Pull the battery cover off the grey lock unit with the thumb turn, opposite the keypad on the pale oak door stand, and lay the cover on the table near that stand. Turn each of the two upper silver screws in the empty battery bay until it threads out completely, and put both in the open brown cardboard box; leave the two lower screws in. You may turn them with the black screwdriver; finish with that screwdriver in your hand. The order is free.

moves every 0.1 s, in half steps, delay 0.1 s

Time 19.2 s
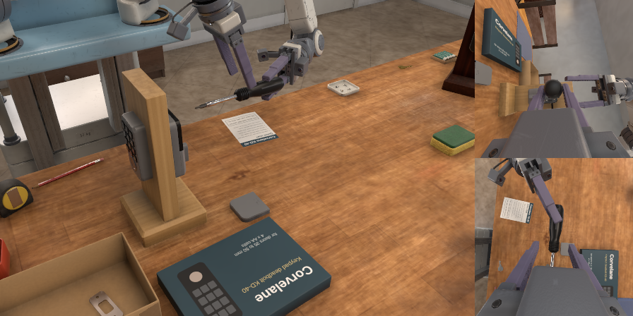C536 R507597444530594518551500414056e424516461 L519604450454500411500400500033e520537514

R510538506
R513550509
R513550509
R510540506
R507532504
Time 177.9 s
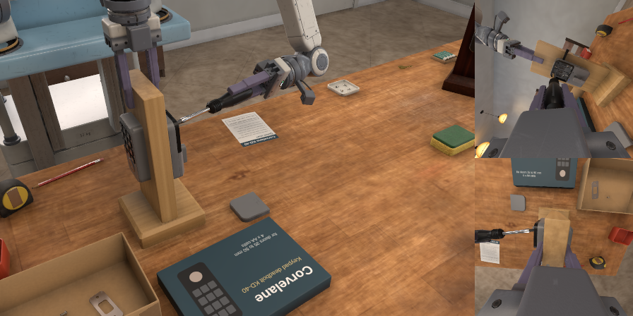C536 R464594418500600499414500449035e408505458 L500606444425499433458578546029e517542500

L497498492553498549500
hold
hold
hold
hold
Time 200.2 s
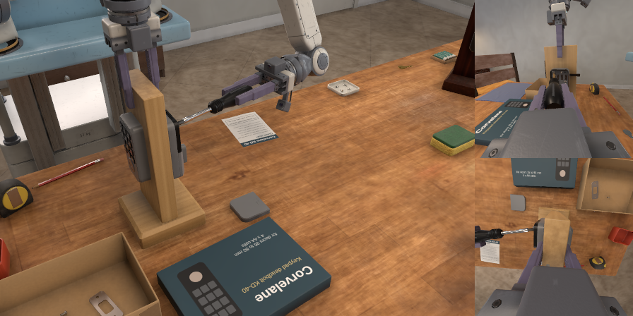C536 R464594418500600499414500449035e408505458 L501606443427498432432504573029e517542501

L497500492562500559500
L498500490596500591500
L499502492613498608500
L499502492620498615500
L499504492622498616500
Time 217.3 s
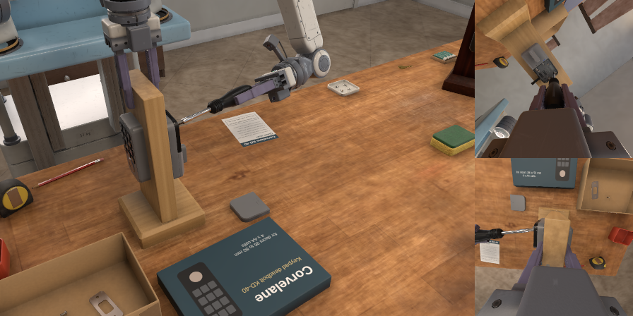C536 R464595418500600499414500449035e407505458 L501608442426501432562460432029e517543500

L495498496506500511500
hold
hold
hold
L494496498532498533500
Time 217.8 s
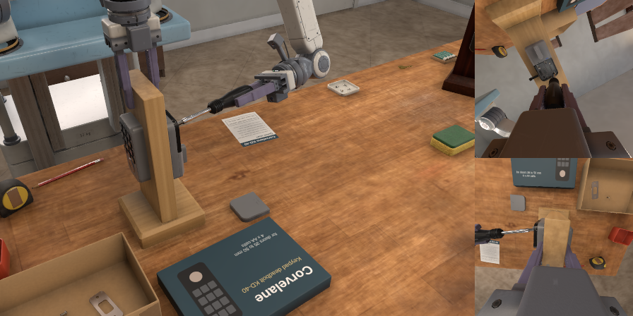C536 R464595418500600499414500449035e407505458 L501608442426501432564467430029e517543500

L493496499566498565500
L492496501593498591500
L492496501605498602500
L493496499610498606500
L493494499611498607500
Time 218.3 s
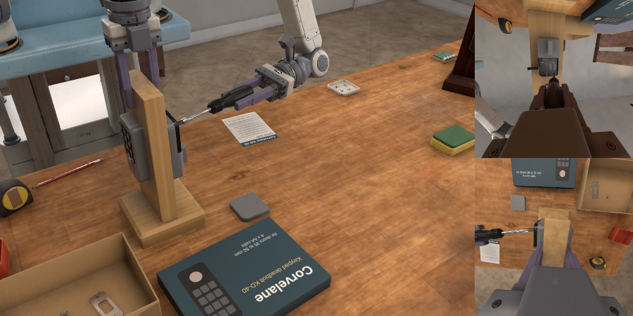C536 R464595418500600499414500449035e408505458 L500608443426501432565531430029e517542500

L493494499611498607500
L494494498611498607500
L494492498611498607500
L497492497612498605500
L495492496612498605500
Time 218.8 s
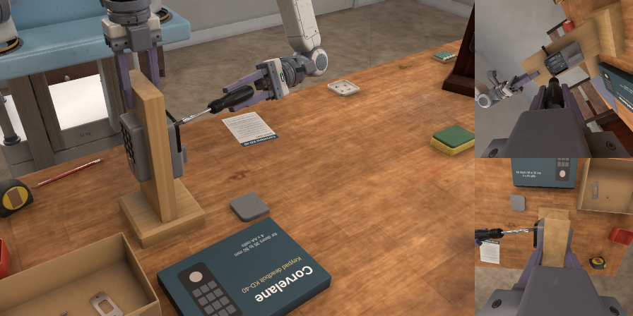C536 R464595418500600499414500449035e407505458 L500607443427501432516597483029e517541501

L495492496612498605500
L497494495612498605500
L498494496607498603500
L498494496579500577500
hold
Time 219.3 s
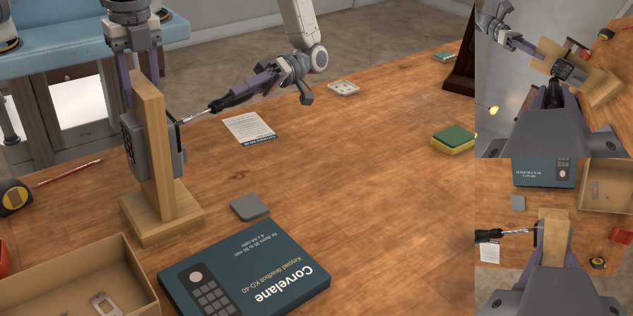C536 R464595418500600499414500449035e407505458 L500606443427502432453572552029e516540501

hold
hold
L495498496
hold
L497498497
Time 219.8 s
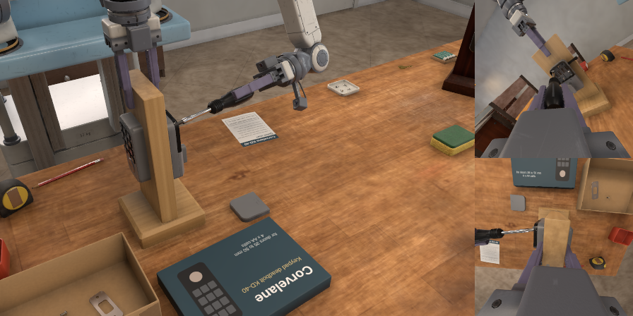C536 R464595418500600499414500449035e407505458 L500606443427502432445558561029e516540501

L498500499
L504502501
L509502505
L513502509494500498500
R499514507 L513502509468502473500
L510502504438504443500
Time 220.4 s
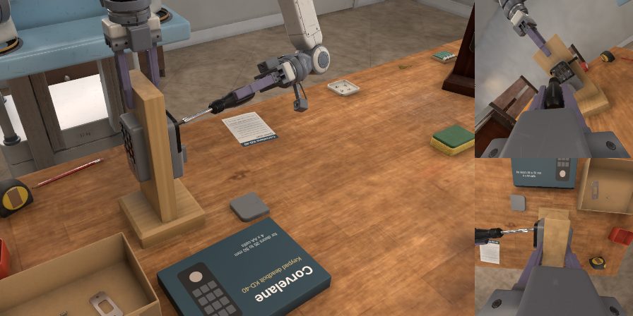C536 R464595418500600499414500449035e408505458 L502606444426501432445559560029e517541501

L508504497412506421500
L510504495397508411500
L508506494393508407500
L510506495390508407500
L511506494387508407500
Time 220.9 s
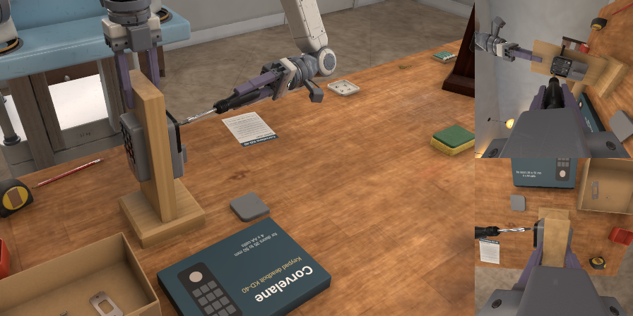C536 R464595418500600499414500449035e408505458 L503607443424500435490599512029e518544500

L511504494386508409500
L512504492384508410500
L511504494384506410500
L512504492383506412500
L512504492385506413500
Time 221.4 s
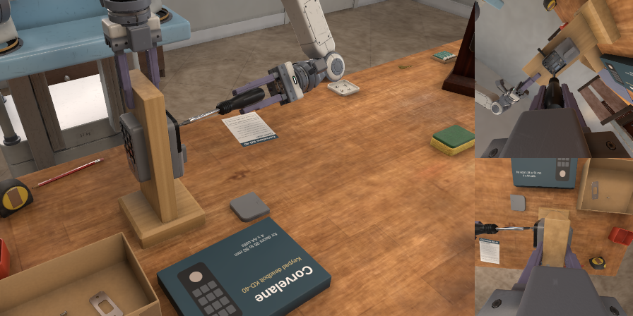C536 R464595418500600499414500449035e408505458 L505608442420500439544568441029e518549499

L512502492383508415500
L512502492382508416500
L511502491379508417500
L509502492379506419500
L509500492379506419500
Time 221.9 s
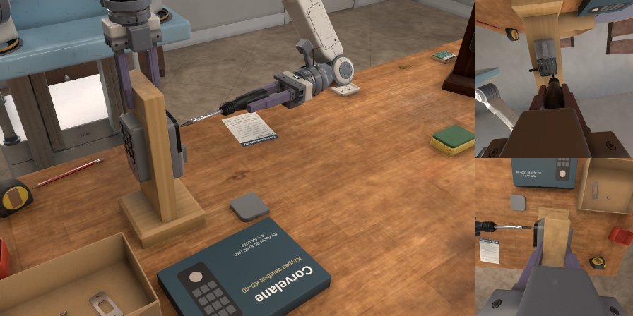C536 R464595418500600499414500449035e408505458 L508609441417500444555478419029e519553497

L509500492378506421500
L509498492378506421500
L508498491377506422500
L507496492375506424500
L505498494381508429500
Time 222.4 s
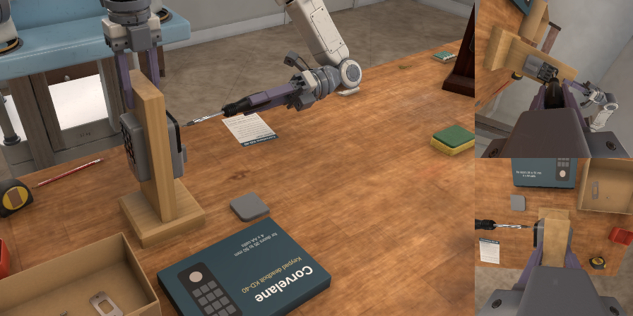C536 R464595418500600499414500449035e408505458 L509609439415500448519407469029e519556495

L504498495413506448500
L503498497448504468500
hold
hold
hold
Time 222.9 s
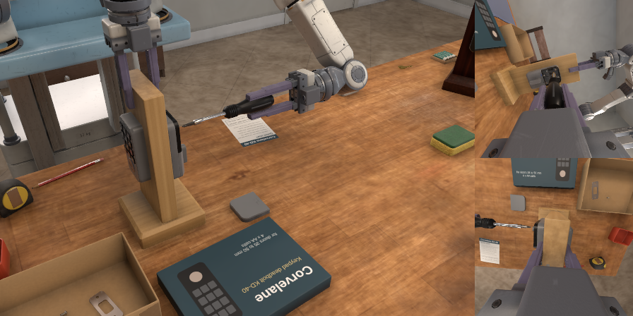C536 R464595418500600499414500449035e408505458 L510608438413500451491402515029e519558495

L500500500
L500500500502500501500
L495500496509500505500
L490500494516500512500
L487500491524500515500
L484500491525500517500
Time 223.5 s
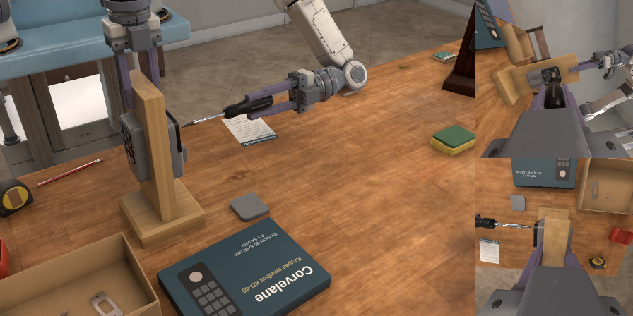C536 R464595418500600499414500449035e408505458 L509609438413500451494401511029e518557494

L485500490519500511500
L484500491
L484500488
L484498491
L488498492
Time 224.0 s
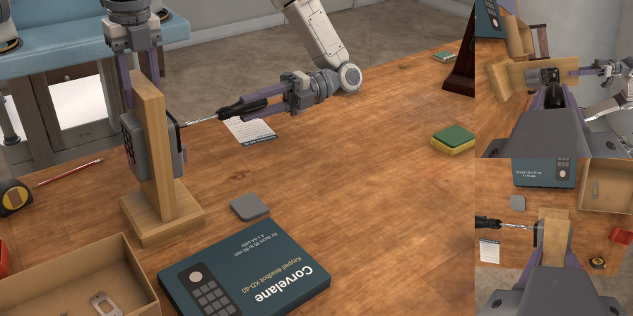C536 R464595418500600499414500449035e408505458 L506609436413500451500400500029e517556492

hold
hold
L500496500
L510480506
L521464513
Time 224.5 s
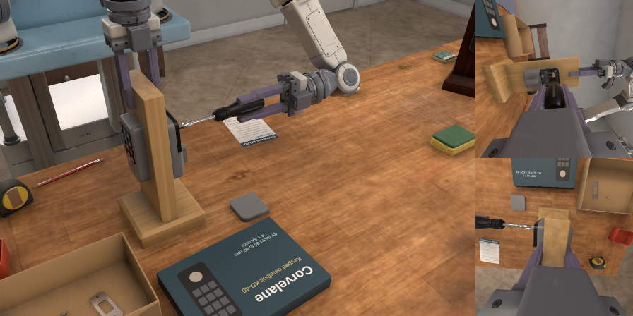C536 R464595418500600499414500449035e408505458 L505608435413500451500400500029e517555492

L521464513
L515476510
L512508508
L513530509
L512536508
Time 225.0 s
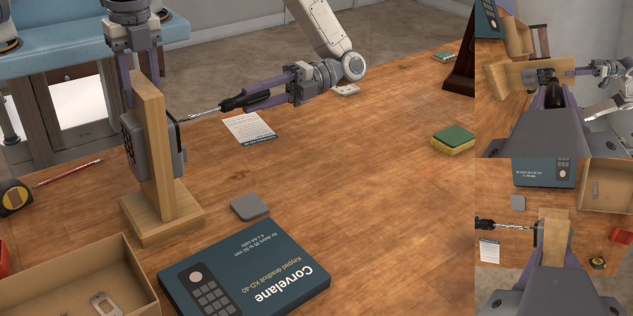C536 R464595418500600499414500449035e408505458 L508605437413500451499400500029e518555494

L509524505
hold
hold
L500502500
hold
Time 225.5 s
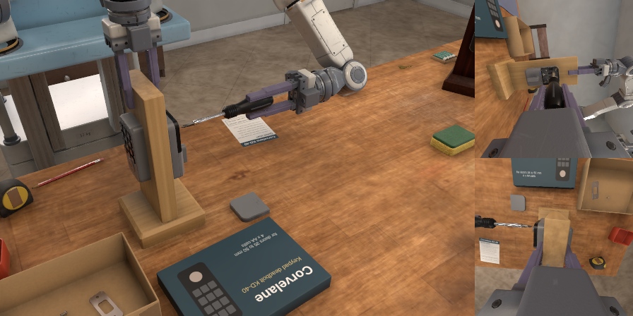C536 R464595418500600499414500449035e408505458 L510609438413500451500400501029e519558494

L500500500496500499500
L498498499470500482500
L495496496441500465500
L492496493417500449500
L490494494404500443500
L490494494399500439500
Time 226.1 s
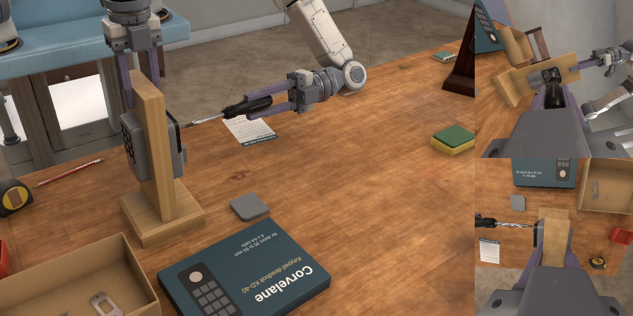C536 R464595418500600499414500449035e408505458 L509608437413501451482406530029e518557494

L490496494402502442500
L490496494429502457500
L488498492458502475500
L487498491
L485498490
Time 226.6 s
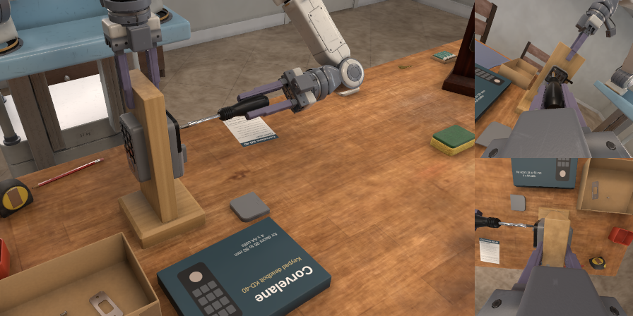C536 R464595418500600499414500449035e408505458 L507608436413502451459441570029e517554493

L489496491
L495492493
L498490496
L500488500
L499488502499500502500
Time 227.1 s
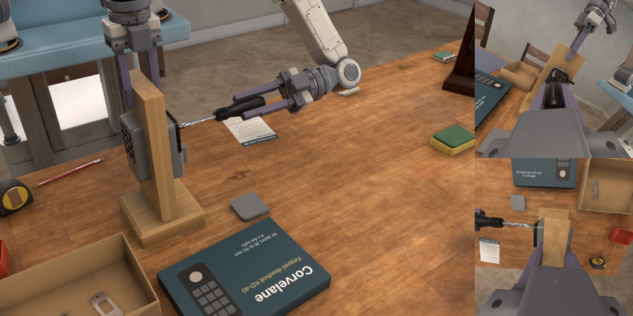C536 R464595418500600499414500449035e408505458 L505607435413503451458443571029e516553492

L499488502
L499488502
hold
hold
hold
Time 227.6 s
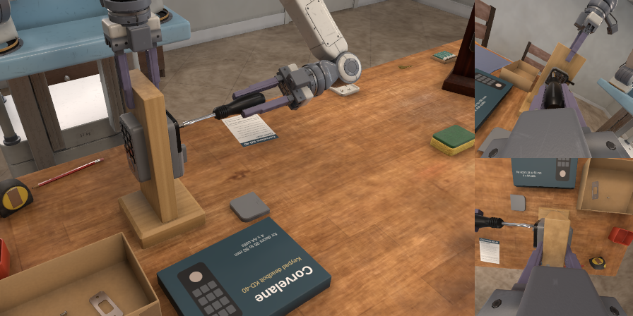C536 R464595418500600499414500449035e408505458 L505605435413505450457443570029e516550493

hold
L500494500512500516500
L501494498530500526500
L503494497545500534500
L503494497546500535500
L503494497535500527500
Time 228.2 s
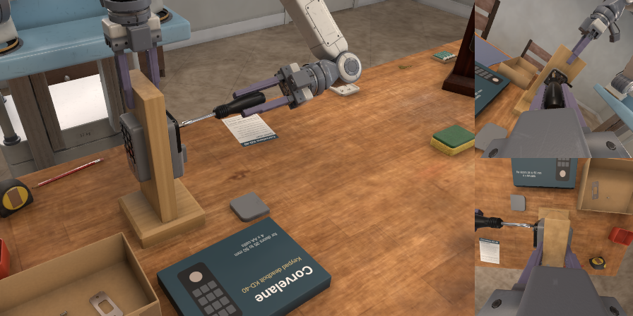C536 R464595418500600499414500449035e408505458 L505605434413504451463428559029e516551492

L501496498518500519500
hold
L500496500501500508500
hold
hold
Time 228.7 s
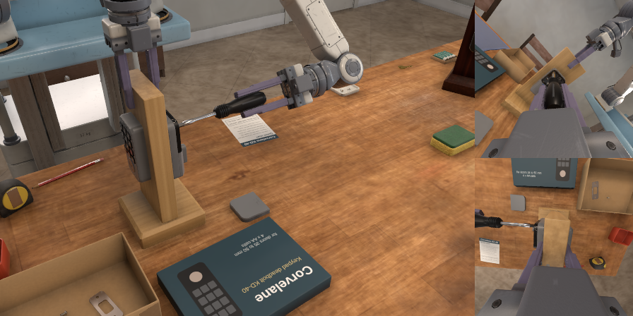C536 R464595418500600499414500449035e408505458 L506605434413504451469419549029e516551492

hold
L496496505
L494496510
hold
L495496509
L499496510
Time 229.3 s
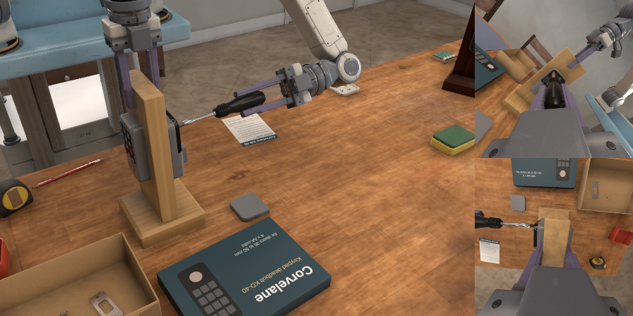C536 R464595418501600499414500449035e407505458 L505605435414504449468418548029e516550493

L505496512
L510496516
L514496517
L514502515
L515514507
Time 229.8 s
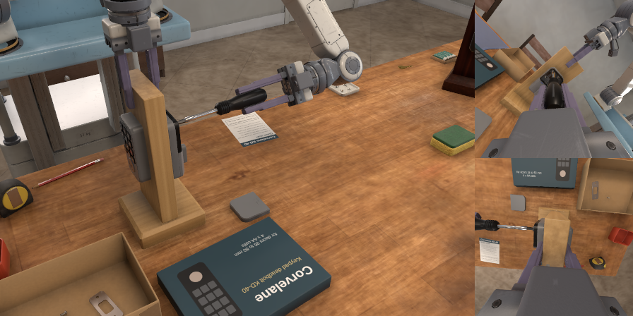C536 R464595418500600499414500449035e408505458 L507605437413502451470418549029e517552494

L516520506
L515522505
L510516504
hold
L503504500
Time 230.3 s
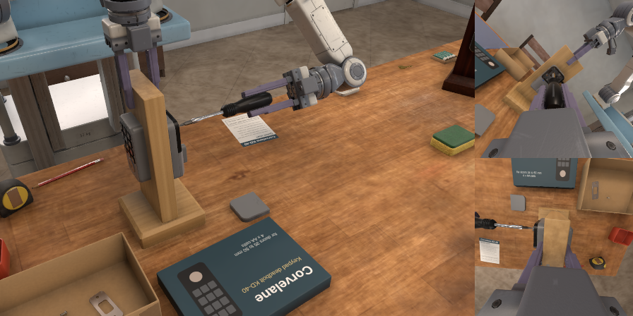C536 R464595418500600499414500449035e408505458 L509608438413501451471418550029e518556495

hold
hold
hold
L495500506527494518500
L490502512555488537500
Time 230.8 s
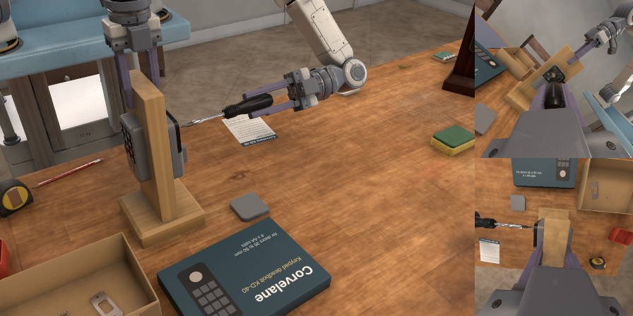C536 R464595418500600499414500449035e408505458 L509608438413501451472417548029e518556495

L486500517578482554500
L483498520587480562500
L480496520588480566500
L479496521589480569500
L476496522587482570500
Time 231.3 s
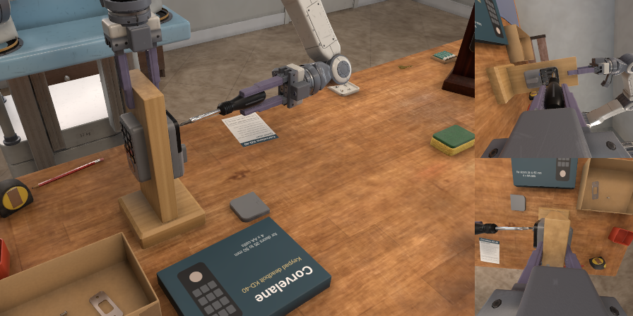C536 R464595418500600499414500449035e408505458 L506608442421498439507400494029e518549499

L479496519581482568500
L479498509559486551500
L479498497535492530500
L481500489
L485498487
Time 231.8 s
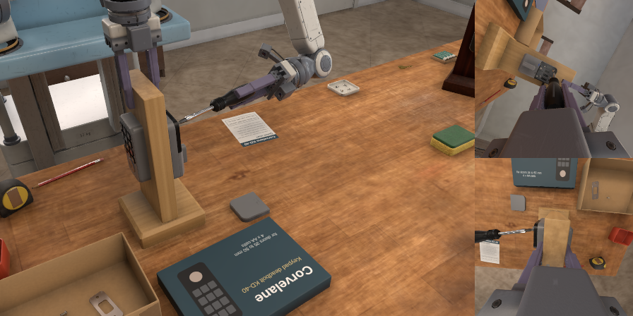C536 R464595418500600499414500449035e408505458 L502607443427499432538416460029e517543501

L489500491
hold
hold
hold
L497498495464500466500
L497496495427500432500
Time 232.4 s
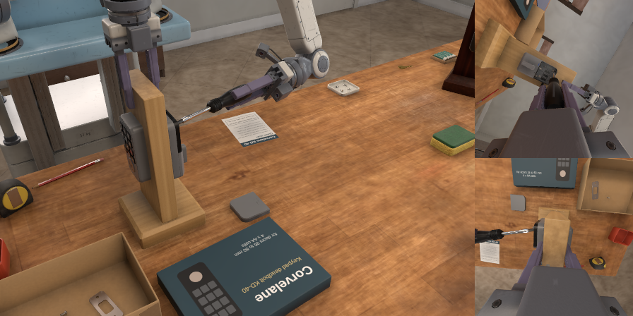C536 R464595418500600499414500449035e408505458 L501607442427499432538417460029e517543500

L497494495398500404500
L495494496384500392500
L495494496380500385500
L494494498378500384500
L493494499377500383500
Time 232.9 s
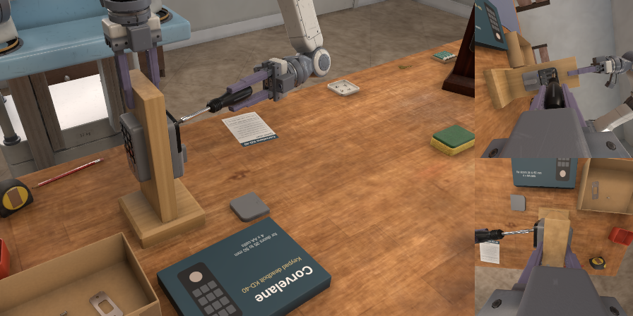C536 R464595418500600499414500449035e408505458 L501606442426500433478405524029e517541500

L493494499375500384500
L493496499375500384500
L493496499381500389500
L493498499412500418500
L494498498447498451500
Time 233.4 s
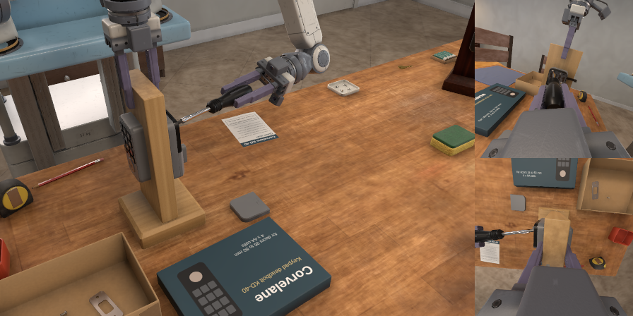C536 R464595418500600499414500449035e408505458 L500606443426502433433485573029e516540501

hold
hold
hold
hold
L497498495532500533500
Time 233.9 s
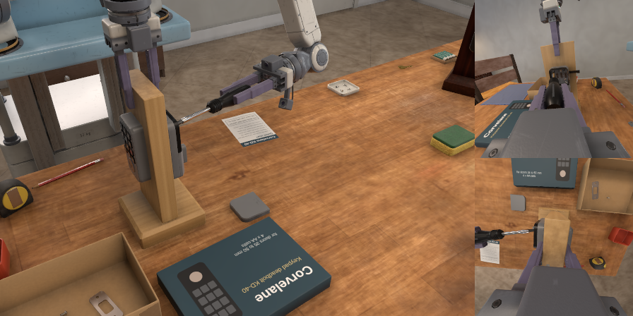C536 R464595418500600499414500449035e408505458 L500606443427502432432506573029e516539501

L498498493569500567500
L499500492598498595500
L499500492611498607500
L499502492617498612500
L499502492619500613500
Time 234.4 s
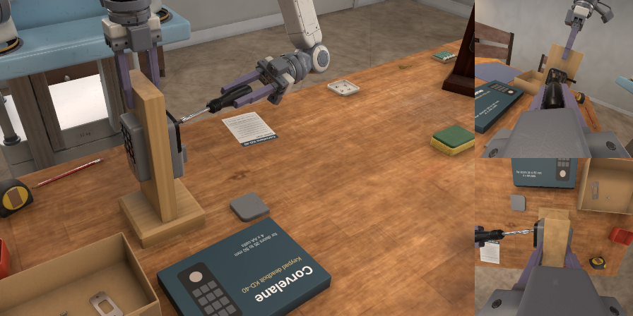C536 R464595418500600499414500449035e408505458 L501606443426501433445442560029e516540500

L499504492620500615500
L498506493620500615500
L497506495620500615500
L495506496620498615500
L494506498620500615500
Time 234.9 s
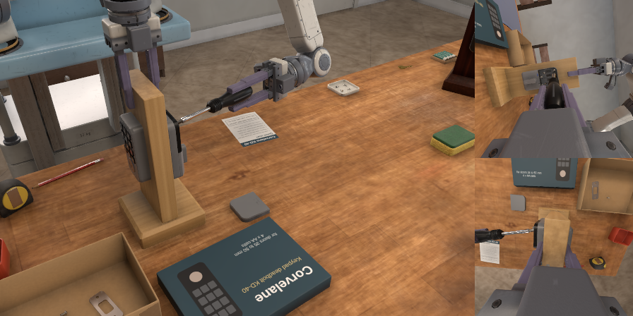C536 R464595418500600499414500449035e408505458 L501607442426500433510401490029e517543500

L493504499620500615500
L492504501620500615500
L492502501620500615500
L490502499622500616500
L490500499620500615500
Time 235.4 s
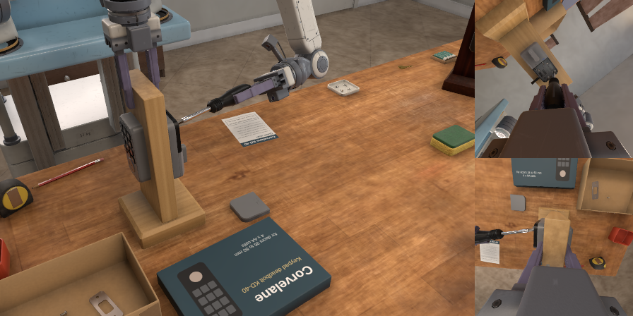C536 R464595418500600499414500449035e408505458 L501608443427499431565468431029e517543500

L490498499619500616500
L492498501620500615500
L492498501620500615500
L492496501622500613500
L493496499620500612500
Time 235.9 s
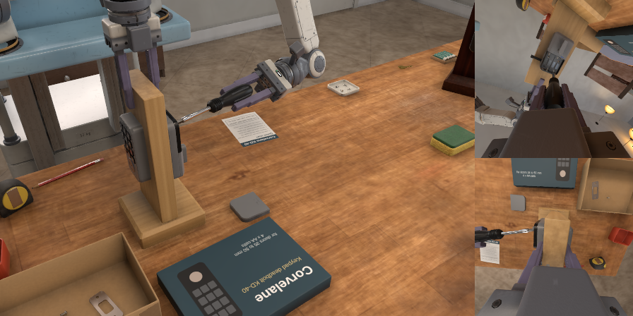C536 R464595418500600499414500449035e408505458 L500608444428499430549571448029e517542501

L494494498620502612500
L495494496620502612500
L495494496622502613500
L497494495622500613500
L497496495616500608500
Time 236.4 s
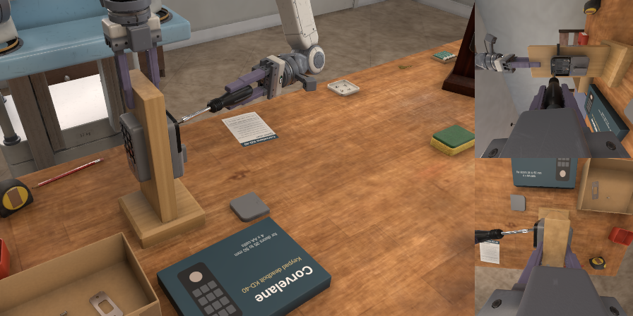C536 R464595418500600499414500449035e408505458 L500606444428500431479595522029e516540501

L497496495585500579500
L497498495550502546500
L495500496
L495500496509502508500
hold
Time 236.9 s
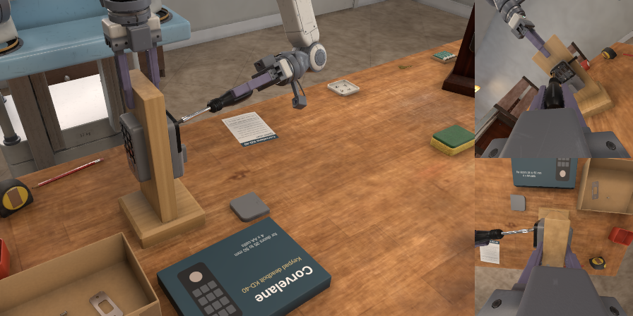C536 R464595418500600499414500449035e408505458 L500606444428501431445560558029e516539501

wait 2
L497500497
L498500499
L500500500
L502502501
L503502505
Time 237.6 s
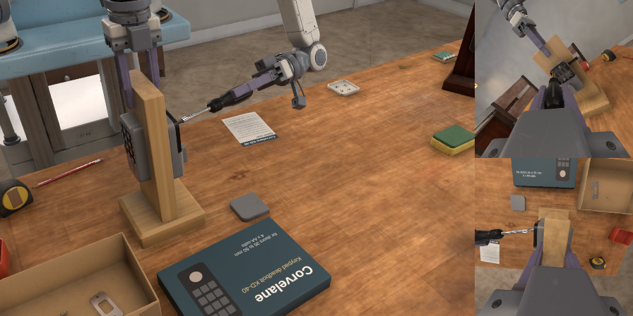C536 R464595418500600499414500449035e408505458 L500606444427501431445559559029e516539501

L505502507
L508502507
L508502507
L508502507
L506502508
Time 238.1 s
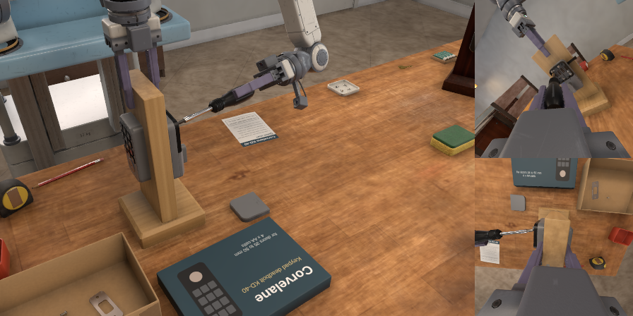C536 R464595418500600499414500449035e408505458 L501606445427502432445559560029e517540502

L505502507
hold
hold
L502500501
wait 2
L503502497465502470500
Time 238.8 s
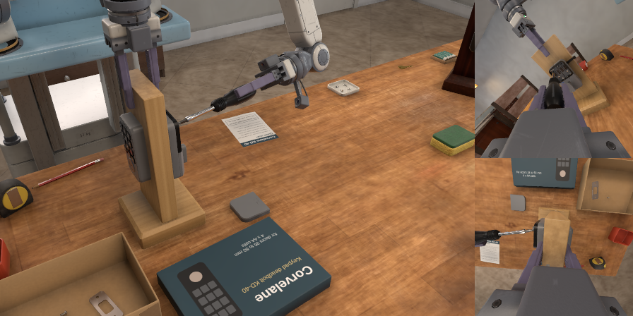C536 R464595418500600499414500449035e408505458 L502607446427502432445559559029e517540503

L504504495433506440500
L508506494405508415500
L508506494392508404500
L509506492387508402500
L511506491384508402500
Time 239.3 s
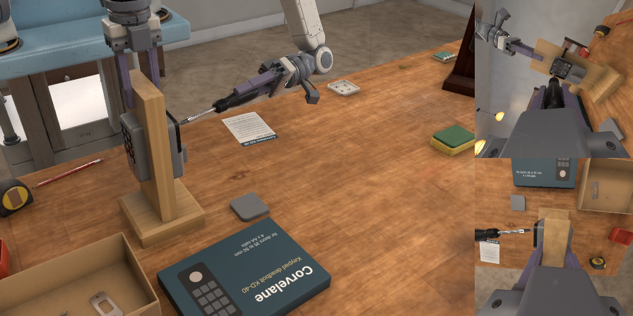C536 R464595418500600499414500449035e408505458 L503607445425501434482596522029e518543501

L511506491382508404500
L512506489381508405500
L512504489381508405500
L512504489380508407500
L513504491379508408500
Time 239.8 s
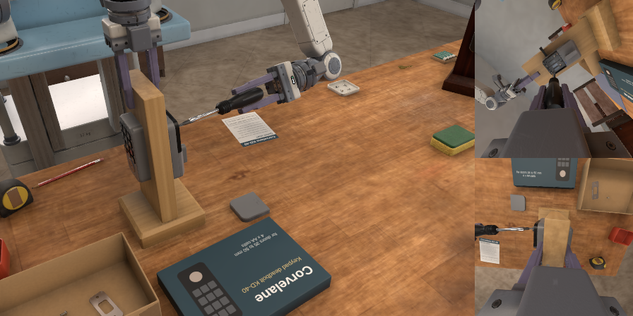C536 R464595418500600499414500449035e408505458 L505609443421500438541575447029e518548499

L513504491377508410500
L513502488376508411500
L513500488376508411500
L510500488375508413500
L510500488375508415500
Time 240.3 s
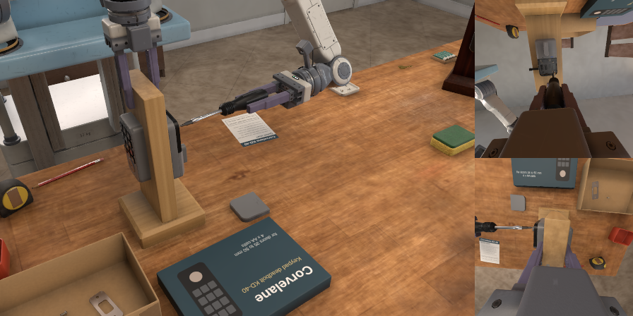C536 R464595418500600499414500449035e408505458 L507609441418499443556482419029e519553497

L509498489374508417500
L509498489372508418500
L509496489371506420500
L508496491375506424500
L505498494407504446500
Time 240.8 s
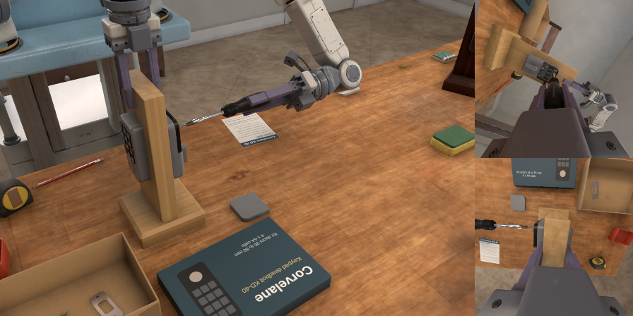C536 R464595418500600499414500449035e408505458 L509609439414500448519407469029e519557495

L503498497445504468500
hold
hold
hold
L500500500498500499500
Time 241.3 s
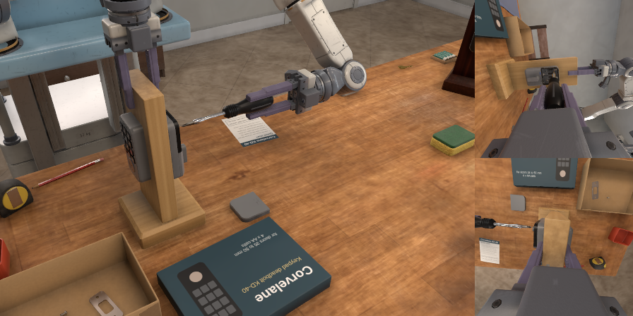C536 R464595418500600499414500449035e408505458 L510609438413499450501400500029e519558495

hold
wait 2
L491500495
L482500490
L478498486
L479498487
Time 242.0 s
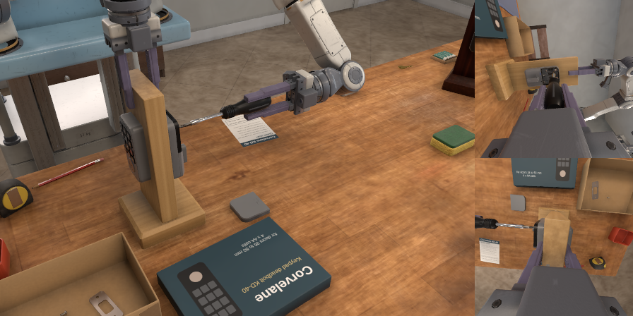C536 R464595418500600499414500449035e408505458 L508609437413500450500400501029e518557494

L482498487
L482500490
L488500492
hold
hold
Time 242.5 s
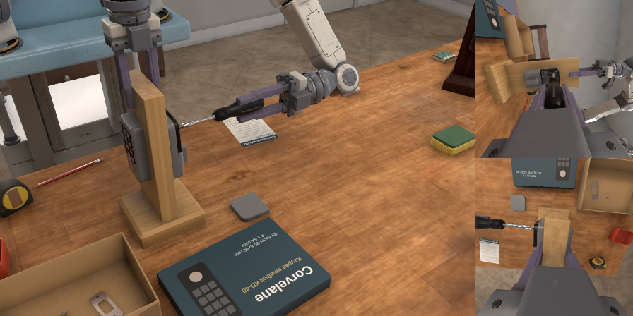C536 R464595418500600499414500449035e408505458 L505609435413500450500400500029e517555492

L500496500
L510480506
L519462511
L521462513
L515476510
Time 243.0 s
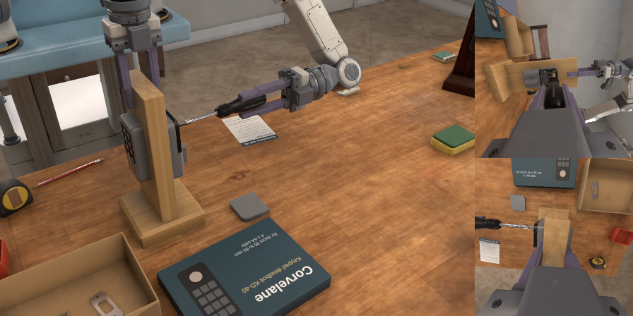C536 R464595418500600499414500449035e408505458 L507605437413502450498400499029e517552494

L513506509
L515528510
L513536509
hold
hold
